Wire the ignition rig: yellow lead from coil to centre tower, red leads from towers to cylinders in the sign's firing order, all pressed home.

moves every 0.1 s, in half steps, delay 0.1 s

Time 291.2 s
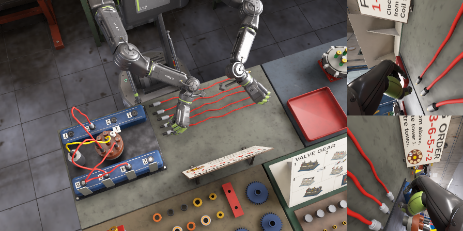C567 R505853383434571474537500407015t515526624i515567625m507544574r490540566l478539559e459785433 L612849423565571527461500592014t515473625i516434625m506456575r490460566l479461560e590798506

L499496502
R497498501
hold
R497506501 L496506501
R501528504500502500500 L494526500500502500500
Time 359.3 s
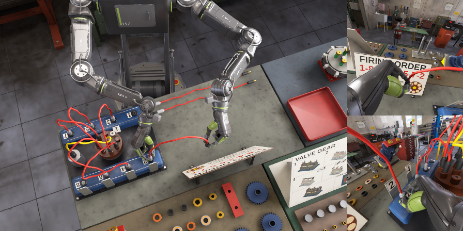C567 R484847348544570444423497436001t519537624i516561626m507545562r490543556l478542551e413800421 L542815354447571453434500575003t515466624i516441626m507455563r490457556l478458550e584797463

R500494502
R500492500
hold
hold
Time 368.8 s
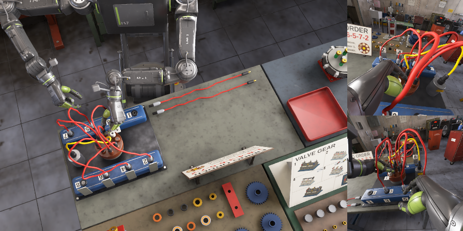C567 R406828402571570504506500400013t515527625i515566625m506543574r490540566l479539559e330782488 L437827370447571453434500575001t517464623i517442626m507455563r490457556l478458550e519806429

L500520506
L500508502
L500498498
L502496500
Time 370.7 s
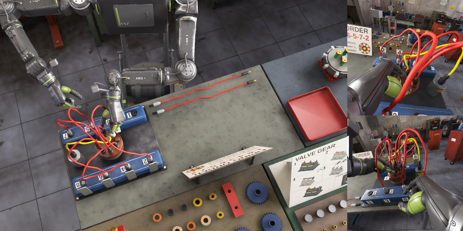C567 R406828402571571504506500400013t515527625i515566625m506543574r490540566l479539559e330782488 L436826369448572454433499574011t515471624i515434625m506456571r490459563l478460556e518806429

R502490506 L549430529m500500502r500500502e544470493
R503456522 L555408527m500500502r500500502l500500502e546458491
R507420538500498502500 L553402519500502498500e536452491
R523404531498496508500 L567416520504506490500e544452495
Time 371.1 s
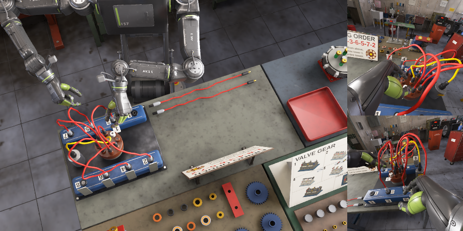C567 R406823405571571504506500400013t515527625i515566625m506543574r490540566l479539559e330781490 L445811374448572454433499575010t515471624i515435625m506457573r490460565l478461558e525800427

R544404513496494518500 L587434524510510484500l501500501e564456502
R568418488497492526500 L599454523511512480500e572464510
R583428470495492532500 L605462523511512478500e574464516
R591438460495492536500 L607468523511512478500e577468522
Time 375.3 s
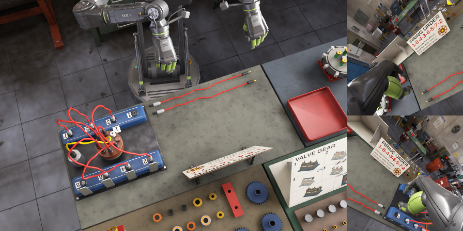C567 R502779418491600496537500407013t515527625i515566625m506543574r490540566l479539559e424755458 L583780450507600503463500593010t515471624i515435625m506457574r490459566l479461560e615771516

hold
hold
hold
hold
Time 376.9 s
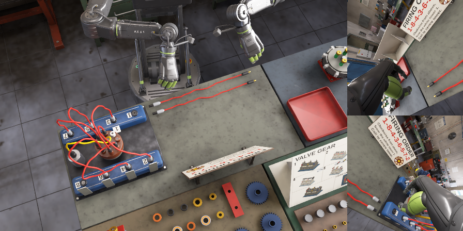C567 R498811413465593486537500407015t515525625i515567625m506543574r490540566l479539559e429765455 L590810449535593514462500593013t515473624i515433625m506457574r490459566l479461560e617781518

R489604487488502527500 L516598501512500475500e491526483
R489604487488500527500 L518598501512500475500
R487602487490500525500e540548499 L518598501510500475500
R487594487490500523500 L516590501508500474500
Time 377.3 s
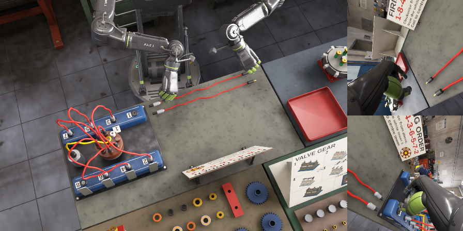C567 R495834411447582480536500407015t515525625i515567625m506543574r490540566l479539559e437775454 L595831449552583522462499593013t515473624i515433625m506457574r490459566l479461560e615787515

R489582489491500521500 L512578501507500478500
R490566493491500517500 L510562501507500482500
R494536498 L504536502505500490500
L500512504500500496500e494500494
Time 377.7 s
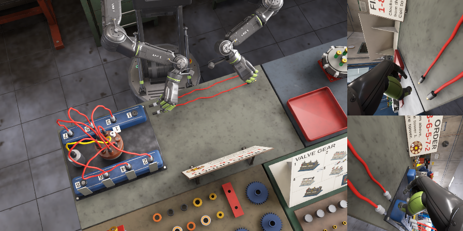C567 R493852408435572475536500407015t515525625i515567625m506543574r490540566l479539559e445785454 L599848449564572527462500592013t515473624i515433625m506457574r490459566l479461560e612795511

hold
R498496502500500500500
hold
L498496500
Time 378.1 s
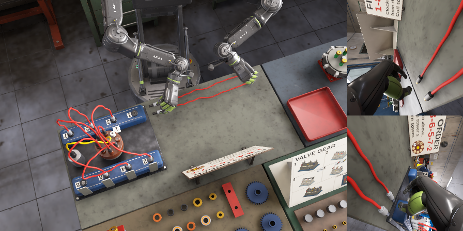C567 R493853408434571475536500407015t515525625i515567625m506543574r490540566l479539559e446786455 L599850449565571527462500592013t515473624i515433625m506457574r490459566l479461560e611795511

hold
L498496500
R500498502 L500496500
hold
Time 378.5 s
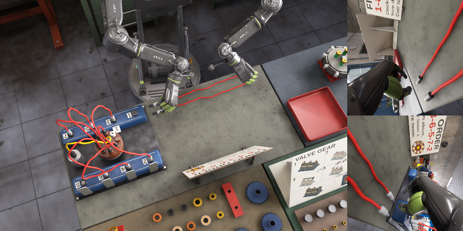C567 R493853408434571475536500407015t515525625i515567625m506543574r490540566l479539559e446786455 L599849449565571527462500592013t515473624i515433625m506457574r490459566l479461560e611795511

hold
L498496502
hold
R498510504 L496510502
R500534506 L492532499
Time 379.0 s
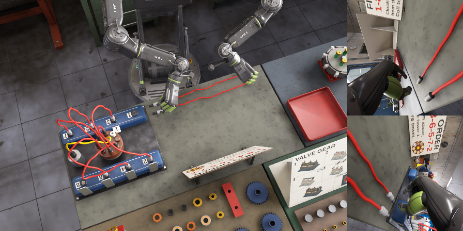C567 R493853408434571475536500407015t515525625i515567625m506543574r490540566l479539559e446786455 L599849448565571527462500592013t515473624i515433625m506457574r490459566l479461560e611795511

R502546506 L490546497500502500500
R500546504500502500500 L490544497
R498534504 L494534500
R498526504 L496526502
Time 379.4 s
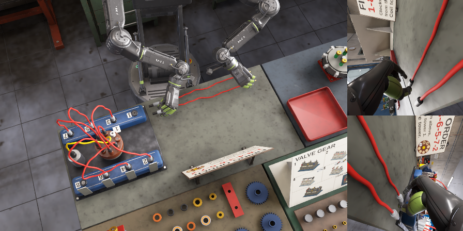C567 R494863409434571475535500406015t515525625i515567625m506543574r490540566l479539559e448791456 L598859448566571526462500593013t515473624i515433625m506457574r490459566l479461560e610799509

R498516502 L498516504
Ri500501500
L498504502502500500500
Rt503500500 L500504500i500501500
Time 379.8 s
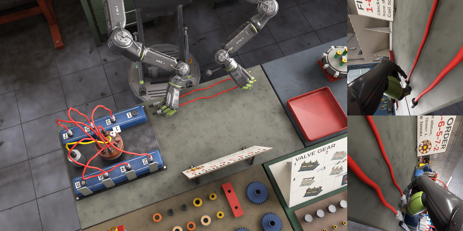C567 R494864409434570475535499406015t513525624i515567625m506543574r490540566l479539559e449794456 L598861448566571526463501593013t514473624i515433625m506457574r490459566l479461560e609801509

Rt503501500i500501501
R498508504t502506500i500497501 L500502502t501496500i500504500
R498504504 L500498502
R496502502i501495500 Li501504500
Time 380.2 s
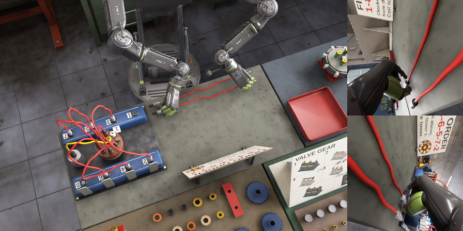C567 R494864409433570475535499406013t513527624i515566626m506543574r490540566l479539559e450794456 L598861447566571526463501593012t514472624i515434625m506457574r490459566l479461560e609801508

Rt502505500i501493500 Lt501496500i501505500
R496502504t501505500i501493500 Li501505500
Rt501505500i501492500 Lt500497500i500506500
Rt501505500i502490499 Lt500501500i501507499
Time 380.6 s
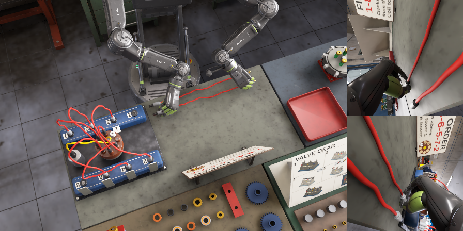C567 R494864409434570475535499406006t514533625i515564627m506543574r490540566l479539559e449793456 L598861447566571526463501593006t515468624i515437626m506457574r490459566l479461560e609801509

Rt501500500i502489499 Li501507499
Rt501503499i502490498 Li501507499
Rt501508497i502487495m500500498r500500498l500500499 Li501506500
Rt502513496i503485494m500500497r500500497l501500497 Lt500498500i500504499
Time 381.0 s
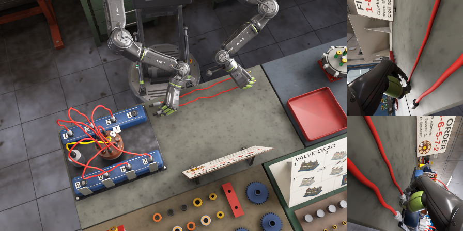C567 R494864409434570475535499406004t515533625i515561628m506543574r490540566l479539559e449793456 L598861447566571526463501593005t515469624i516441626m506457574r490459566l479461560e609801509

R488480503504500492500t502518494i504480492m500500497e482478493 L490476501499502508500t501491498i502509497m500500499r500500498l500500499
R478436501507502478500t503523491i505474489m500500497r500500497 L478432497495502522500t502483495i503516493m500500497r500500497l500500497
R472400496508504466500t503524491m500500497r500500497l500500498 L467396488490504531500t503477491i504521490e523448517
R470396498510504463500t502522492i503477491m500500497l500500498 L459392485490504535500t501484495i502514494m500500497r500500497
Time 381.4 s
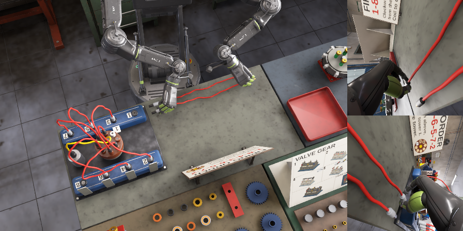C567 R492856408441578477534499406003t515534624i516559626m506544571r490540562l479539556e443788455 L595852446558578523464499593003t515468624i516444625m506457572r490460564l479460558e611798510

R472402498510504463500t503523491i505475490m500500497r500500497l500500498 L457400483492504536500t501491497i501508497m500500497r500500497l501499498
R476408496510504463500t503521492i504478491m500500497l501501498e423458507 L459408483492504538500m500500497l501499498
R478410497510504463500t502519494i503480493m500500497r500501497l501501498e427464511 L459412481490504537500m500500497r500500497l501499498
R478410497510504463500t502511497i502487496m500500497l500501498e429470516 L457412481490504537500m500500497l500500498
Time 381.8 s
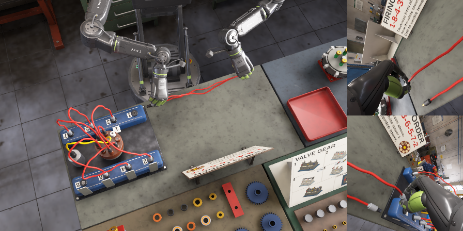C567 R487836407464592485531497405003t515534624i515559626m507544567r490540559l479540554e424778454 L585832442536592516468496595003t515468624i516443625m506456569r490460561l479460555e614789513

R478412499510504463500t502512497m500500497r500501498e435478518 L455414481490504537500m500500497r500499497l500500498
R478410501511504461500t502512496r500501498l500501499e439480520 L451412479490504537500
R480414503511504461500i502487496m500501498l500501499e445484521 L449414479490504537500m500500497r500499498l500500498
R484410501508504462500e451484521 L447412477490504537500
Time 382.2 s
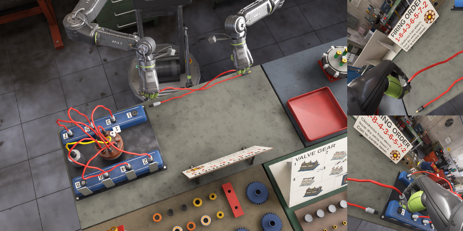C567 R484817407491599493526496404004t515533625i515560627m507544564r490541557l479541552e410772458 L575815438509599508472495596003t515468624i516443625m506456566r490459558l479460553e614784513

R486414503510504463500r499502499l500501499 L447414477490504537500m500499498r499499498l500499498
R488416503510504463500 L445418477489504539500
R490422505510504463500 L444424474490504537500
R494428508508504462500 L440432472490504537500
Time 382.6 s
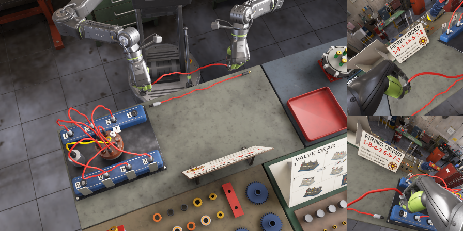C567 R482799407519598500522496403004t515533624i515560627m507545563r490543556l478542551e400769463 L562797432481598500477495597004t515468624i516443625m506455563r490458556l478459551e613780510

R496436508511504461500 L438440472490504537500
R497444508511504461500 L438448472490504537500
R497452510510504463500 L436456470490504537500
R499458512508504462500e475510514 L434462470489504539500
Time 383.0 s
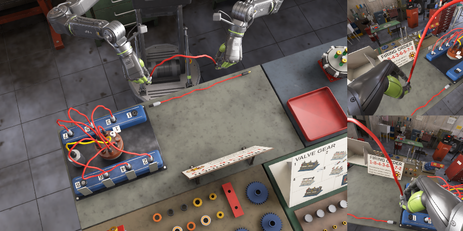C567 R483786408546589506518497402004t515533624i515560627m507545563r489543556l478542551e394771466 L548784425455589495481497598004t515468624i516443625m506455563r490458556l478459551e609780504

R503462512508504462500 L434466472490504537500
R503462510508504462500 L434468470488504537500t502489497m500500499r500499500e480514475
R501472510508502472500 L447476477490504529500t502490498e483514481
R500486506505500486500 L477488490t502489497
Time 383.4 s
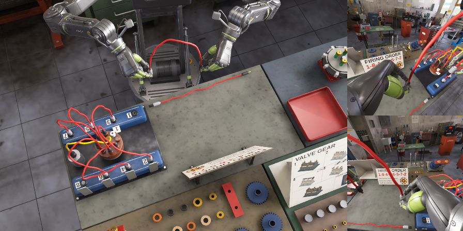C567 R484778410568573509514499401004t515533624i515560627m507545563r489543556l478542551e389774469 L533777418433573490485499599004t515468624i516443625m506455563r490458556l478459551e605783498

Lt502491498
L502500504
R502498504
Lt501490497
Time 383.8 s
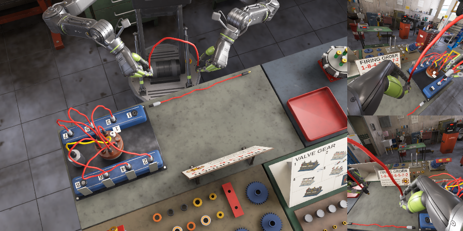C567 R484777411570570511515500401004t515533624i515560627m507545563r489543556l478542551e388774469 L531776417430571490486500599004t515468624i516443625m507455562r490457556l478459551e604784497

hold
R502500504 L500500504
hold
L502500504
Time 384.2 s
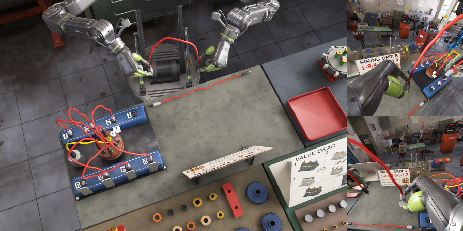C567 R484777411570570511515500401004t515533624i515560627m507545563r489543556l478542551e388774469 L531776418430571490486500599004t515468624i516443625m507455562r490457556l478459551e604784497

hold
hold
B500500499
B505498490
B513495473
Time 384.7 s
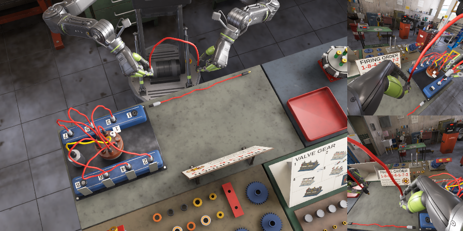C567 R484777411570571511515500401004t515533624i515560627m507545563r489543556l478542551e388774469 L531777418430571490486500599004t515468624i516443625m507455562r490457556l478459551e604785497

B522492455
B528490443
B531488438
B529489441
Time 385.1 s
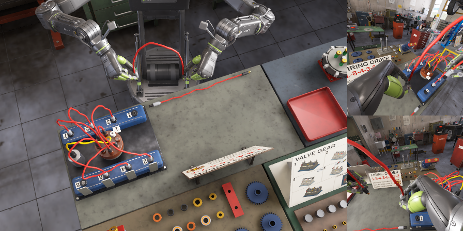C567 R467777404571571502503500400004t515533624i515560627m507545563r489543556l478542551e378774473 L514776405429571498497500600004t515468624i516443625m507455562r490457556l478459551e594785475

B523491452
B515494468
B506497486
hold
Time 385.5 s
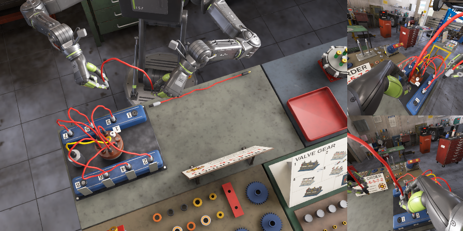C567 R441777397571570492488501401004t515533624i515560627m507545563r489543556l478542551e364774480 L488777391430571509512500599004t515468624i516443625m507455562r490457556l478459551e580784450

hold
hold
hold
hold
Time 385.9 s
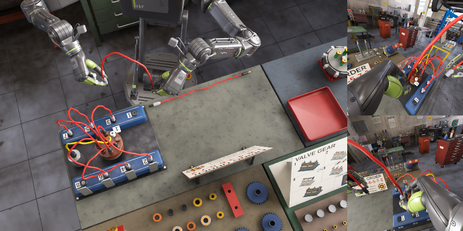C567 R442776399570571491488500401004t515533624i515560627m507545563r489543556l478542551e364774480 L489776393430571508512500599004t515468624i516443625m507455562r490457556l478459551e580785450

hold
hold
hold
hold
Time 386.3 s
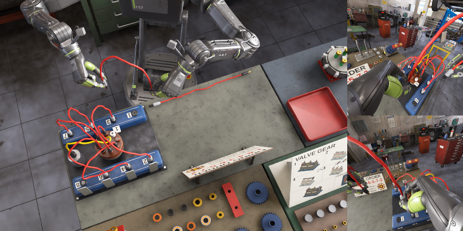C567 R441777398570570492488500401004t515533624i515560627m507545563r489543556l478542551e364774480 L488777392430571509512500599004t515468624i516443625m507455562r490457556l478459551e579785450

hold
hold
hold
hold
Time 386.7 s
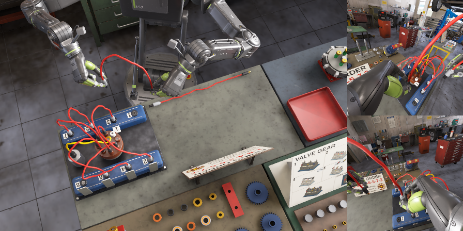C567 R442777398570571492488500401004t515533624i515560627m507545563r489543556l478542551e364774480 L488777392430571509512500599004t515468624i516443625m507455562r490457556l478459551e579785450

hold
R464498505500508500500 L459498482500492500500
R427498505500516500500 L418500458500486502500
R407498505500520500500 L393500449500484502500t501489497
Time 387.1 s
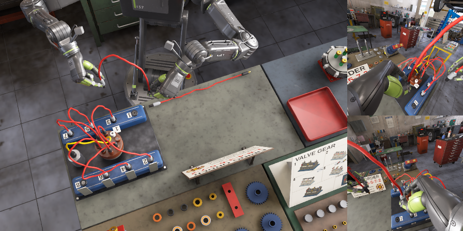C567 R437777398570571489484500401004t515533624i515560627m507545563r489543556l478542551e363774481 L483777389430571506509500600004t515468624i516443625m507455562r490457556l478459551e577784448

R405500505500520500500 L393500449500482500500t502487496i502512496
R411502506500520500500 L398504450500482500500t502485495i503514495
R418504507498518500500 L404510450500482502500t502482494i503516493
R426516507498518500500e478506543 L413528455500482502500t502481493i503518492e404496481
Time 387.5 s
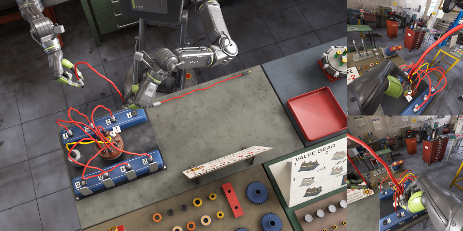C567 R417777398568571479470500405004t515533624i515560627m507545563r489543556l478542551e357776491 L461778377429571498497499600003t515467624i517443626m506455562r490457556l478459551e556781439

R436534505500516500500 L425550462498484502500t503479492i503521491e424506489
R462556502 L457578478498490500500i503520491
R488578500500504502500 L486600493
R504594499 L504610499t502483494i503517493
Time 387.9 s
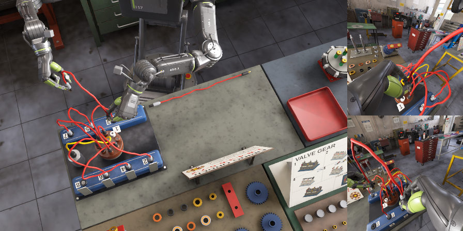C567 R405787399565571473461500408004t515533624i515560627m507545563r489543556l478542551e352779499 L447791370429570492488499599002t515466624i516443625m507455562r490457556l478459551e542783436

R506602501e494526520 L507608503t502489497i502511496
R502598502e497522513 L501598504t501492497i501508497
R500586502 L493580504
R500570502 L488558500
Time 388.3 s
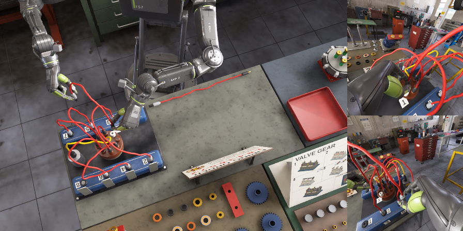C567 R405808398565571472461500408004t515533624i515560627m507545563r489543556l478542551e351784503 L448813369429570492488499599003t515467624i516442625m507455562r490457556l478459551e544796438

R500548502 L485528497t502491498
R502524502 L491512498
hold
hold
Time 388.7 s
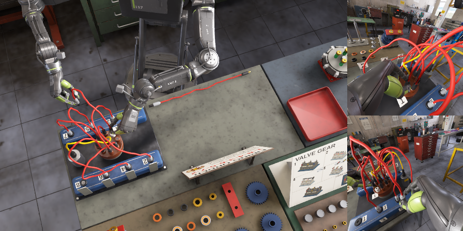C567 R405818398565571472461500408004t515533624i515560627m507545563r489543556l478542551e351788504 L445820368429570492488500599003t515467624i516442625m507455562r490457556l478459551e541801439

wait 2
L502496502
R502496502 L504496501
L504496501
R502496502
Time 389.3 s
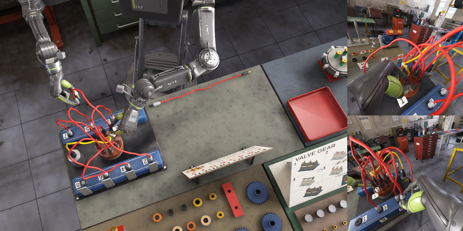C567 R405818398565571472461500408004t515533624i515560627m507545563r489543556l478542551e351788504 L445819368429570491488500599003t515467624i516442625m507455562r490457556l478459551e541801439

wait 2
L500500502
L498506500
L498510502
L500510502
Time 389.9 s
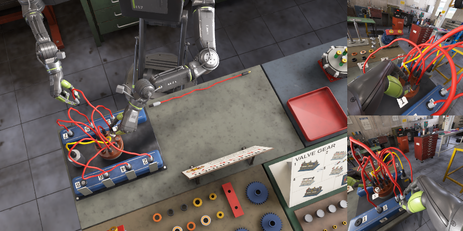C567 R405817398565571472461500408004t515533624i515560627m507545563r489543556l478542551e351788504 L445820368429570491488500599003t515467624i516442625m507455562r490457556l478459551e540801439

L503508504
L503506504
L504504501
L502504502
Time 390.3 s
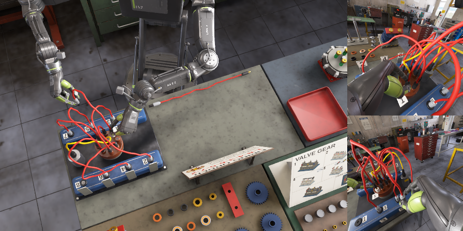C567 R405817398565571472461500408004t515533624i515560627m507545563r489543556l478542551e351788504 L444822368429570492488499599003t515467624i516442625m507455562r490457556l478459551e540802439

Lt500491497
L503500504
Lt500488496i502511496
L502498502t500491497i501509497
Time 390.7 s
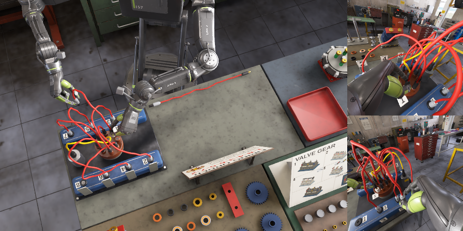C567 R405817398565571472461500408004t515533624i515560627m507545563r489543556l478542551e351788504 L445823368429570491488500599003t515467624i516442625m507455562r490457556l478459551e540803439

Lt501490497i502510497
Lt501488496i502512496
Lt501489497i502511497
L503504504t501485495i502515494e498496498
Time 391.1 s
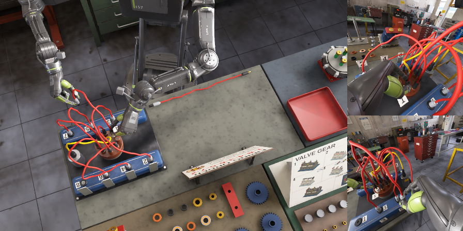C567 R405817398565571472461500408004t515533624i515560627m507545563r489543556l478542551e351788504 L445823368429570491488500599003t515467623i516442625m507455562r490457556l478459551e540802439

L501510504t501484495i502516494
L503522505t501482494i503518493
L504534509t502478492i504521491
L504536511t502475490i505525489
